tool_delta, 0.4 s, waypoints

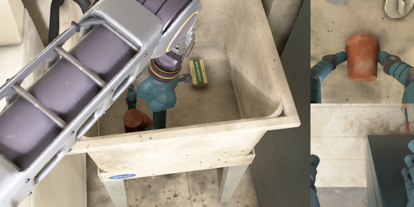R 332 933 -86, 0 100 0, -12 0 99, 202, tips 0 -119 232, 37 116 235, 0 116 235, -37 116 235. L -81 1131 561, -31 94 -16, 45 0 -89, 66, tips 0 49 231, 37 -149 219, 0 -46 234, -37 -149 219. Camera 1198, -3 88 48, 100 3 0

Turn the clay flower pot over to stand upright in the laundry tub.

R500500500500500500500 L532496469499533499485t500489498i500517510m500515497r500517510
